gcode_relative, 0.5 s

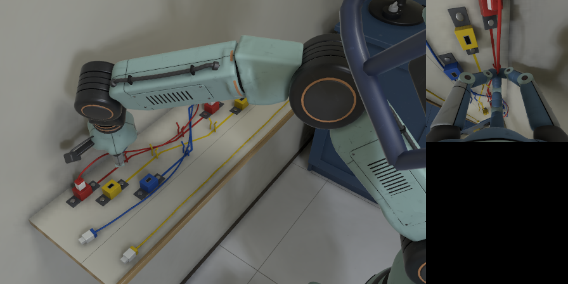R 584 125 65, 28 -27 -92, 69 -61 39, 0, tips 0 -8 145, 7 4 146, -5 3 144. Base. Camera 65 558 728, 39 -60 -70, -84 -55 0

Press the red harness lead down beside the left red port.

G91 G1 X18.1 Y-0.8 Z2.3 A-0.5 B-6.7 C0.5 S0.0
M100 (thumb) 0.0 -3.4 2.0
M100 (index) 3.4 1.9 2.4
M100 (middle) -4.7 2.1 2.8
